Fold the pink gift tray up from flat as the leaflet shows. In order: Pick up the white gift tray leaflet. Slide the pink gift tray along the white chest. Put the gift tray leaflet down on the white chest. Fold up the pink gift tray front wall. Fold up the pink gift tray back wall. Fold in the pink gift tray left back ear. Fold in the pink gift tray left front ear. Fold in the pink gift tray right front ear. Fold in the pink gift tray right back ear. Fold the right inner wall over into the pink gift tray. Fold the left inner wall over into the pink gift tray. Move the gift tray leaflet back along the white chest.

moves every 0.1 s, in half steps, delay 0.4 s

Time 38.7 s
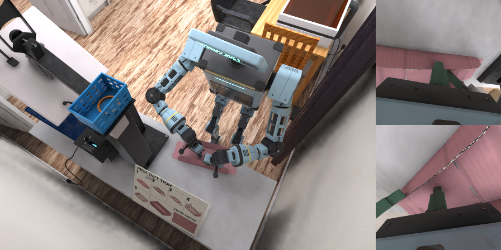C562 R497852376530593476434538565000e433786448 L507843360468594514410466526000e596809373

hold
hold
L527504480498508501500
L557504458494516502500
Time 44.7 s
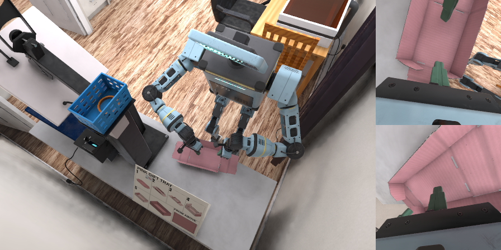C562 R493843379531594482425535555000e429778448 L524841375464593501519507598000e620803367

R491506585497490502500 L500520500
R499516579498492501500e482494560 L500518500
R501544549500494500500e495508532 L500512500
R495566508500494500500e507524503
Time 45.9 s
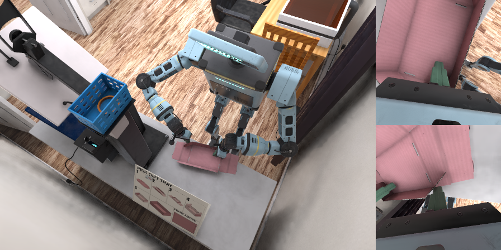C562 R479847397532594490413534537000e420776464 L519854378463593497519510598000e616808372

R544500524
R521500517498496501500
R479494485e493486497
R441488457499496498500e489474498
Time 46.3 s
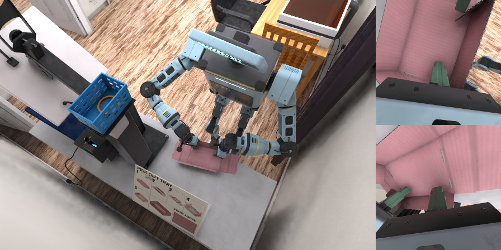C562 R492847389533594490412534534000e427779453 L519854378462593497519510598000e616808372

R421474463499496498500
R420464487498496501500
R450474499
R483490499
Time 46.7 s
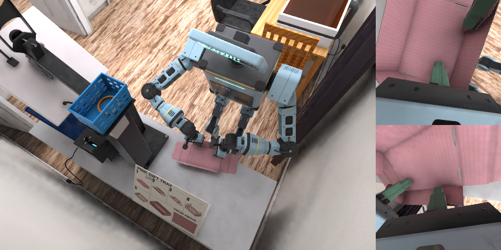C562 R496847391532594490411533531000e427779452 L519854378462593497519510598000e616808372

hold
hold
R480490465 L501514502
R461482430 L501516502
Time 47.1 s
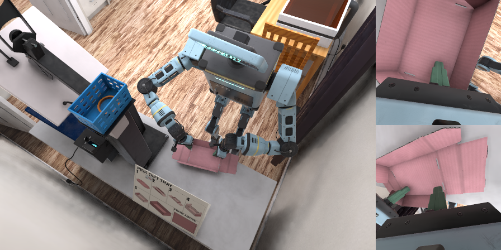C562 R482841387532594490410534528000e423773456 L519854378463593497519510598000e616808372

R456486414499498498500
R459496415
R458500413500500500500
R461506418
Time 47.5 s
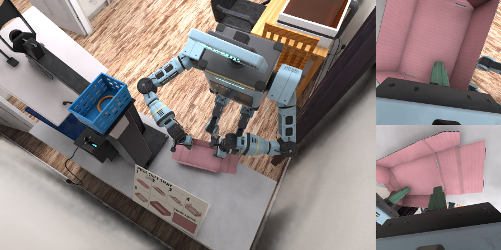C562 R480840384532594490410534529000e423773454 L519854378462593497519510598000e616808372

R477538453
R494564494
R505552544
R513520575
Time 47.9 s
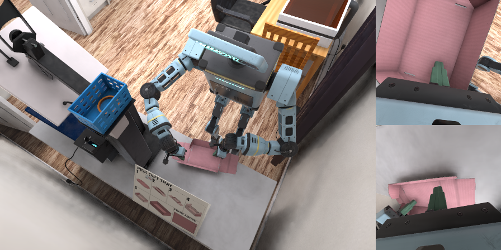C562 R470838365533594490410534528000e429772443 L519854378462593497519510598000e616808372

R535506575
R558502553e484498523
R572500520
R573498488
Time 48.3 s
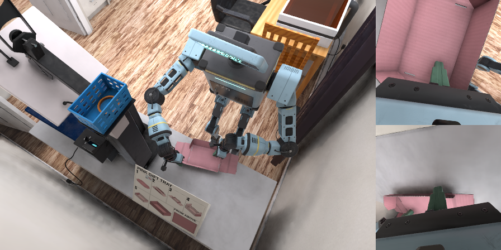C562 R468847363533594490410534528000e433777441 L519854378462593498519510598000e616808372

R565500465
R547502451
R524500453
R506500472
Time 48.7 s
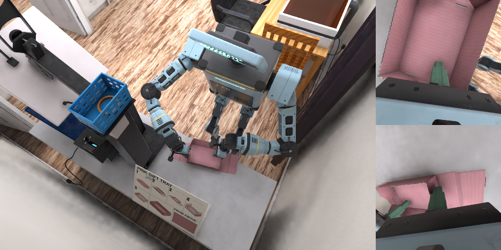C562 R479847374532594489410534528000e429777447 L519854378462593497519510598000e616808372

R488494522
R473486565
R451474572
R437466558500500500500
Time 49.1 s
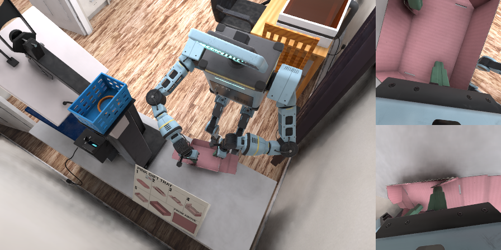C562 R490847365533594490410534528000e437778438 L519854378462593497519510598000e616808372

R440476551496502512500
R451494556490504525500
R457504559487506532500e469478548
R452506555487506532500e474480548
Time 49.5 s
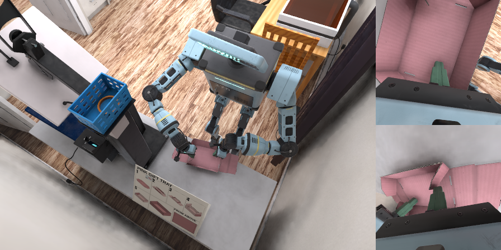C562 R484844375532594489410534528000e429776446 L519854378462593497519510598000e616808372

R434512545486504530500e477488553
R416524536486502530500e479496556
R418542527489500526500e487504546
R432548520493500522500
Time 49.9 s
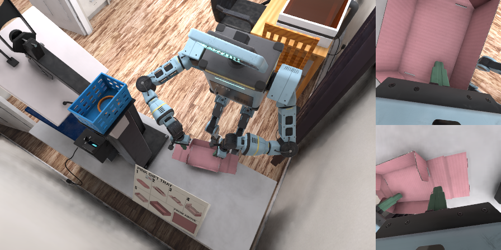C562 R473841388517597483407521529000e420771459 L519854378462593497519510598000e616808372

R459540510496500512500
R488528503
R499520498
R500516500
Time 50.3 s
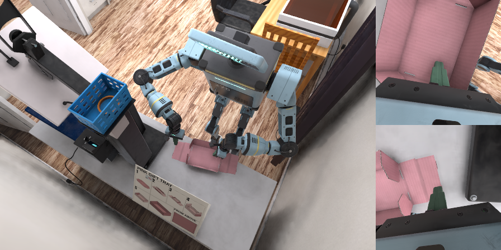C562 R457846396495596473405503530000e416770470 L519854378462593497519510598000e616808372

R499512498
hold
hold
R510508493
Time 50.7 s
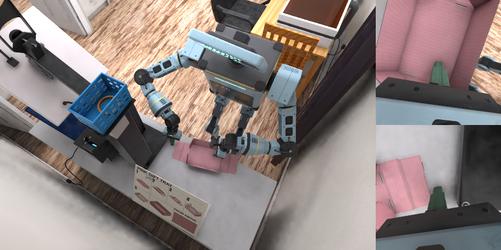C562 R452853398490595471404499529000e417772472 L519854378462593497519510598000e616808372

R521504489500498500500 L498516501
R529504486
R526502488
R516500492500498500500
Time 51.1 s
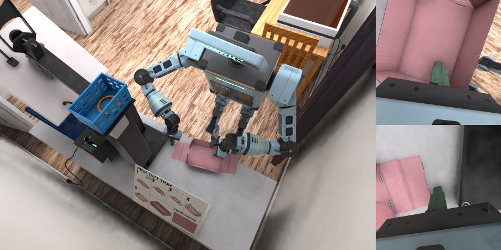C562 R452853398490595471404499530000e417772472 L519854378462592497519511598000e616808372

R515496493501498502500
R515486493502498506500
R516476492502498511500
R521468491504500514500
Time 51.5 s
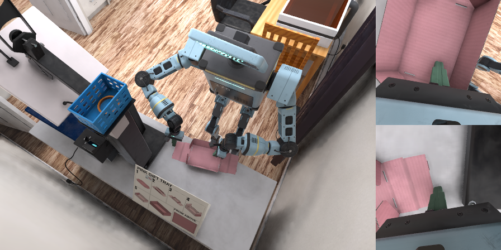C562 R455853396488595472404497529000e418773470 L519854378463593497519510598000e616808372

R525464491503500512500
R531464489502498506500e507488467
R530470490499498498500e503486479
R501498497496498483500
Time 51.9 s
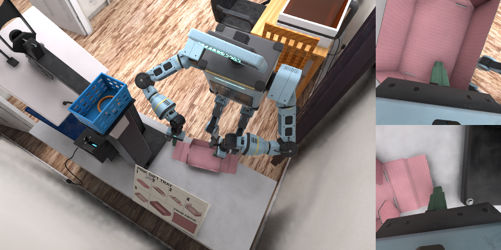C562 R455849396480594474405488529000e419773466 L519854378463593497519510598000e616808372

R468530506492500469500
R463550510489500464500
R478552507489500469500
R491536501494500480500
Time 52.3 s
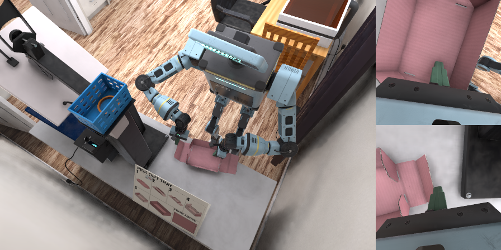C562 R460842395476594475406483528000e420771460 L519854378463593497518510598000e616808372

hold
hold
hold
hold
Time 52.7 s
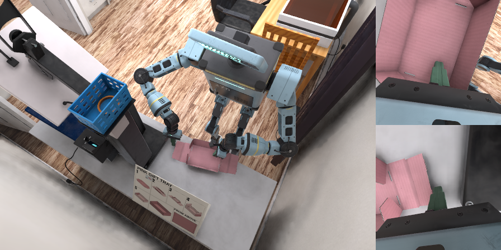C562 R454852397498595468404507529000e416772474 L519854378463593497519510598000e616808372

hold
hold
R500504500
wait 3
R511502495
R522500493501500497500
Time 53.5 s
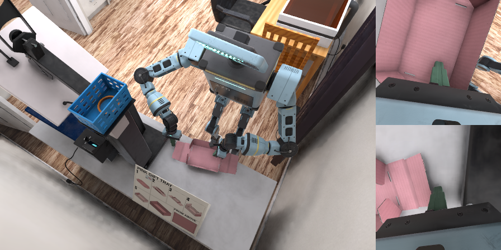C562 R454853396499595468405509528000e416772475 L519854378463593497519510598000e616808372

R522498493496500483500
R517492494492500469500
R520486494489498464500e491486530
R523482492489498462500
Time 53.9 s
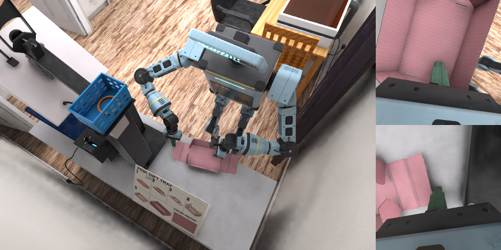C562 R455853396499595468405509529000e416773474 L519854378463593497519510598000e616808372

R531484492489500462500
R534488490489500464514
R528494489493500474510
R527502490495500482525
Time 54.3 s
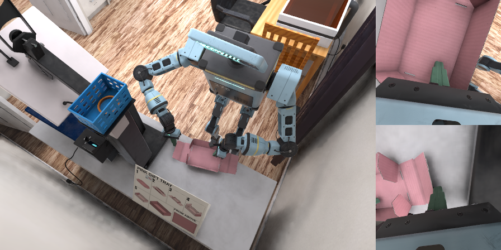C562 R458850395518591463408529527000e415771479 L519854378463593497519510598000e616808372

R527500490496500491500
R522494490498500497530
R521482491
R525474491
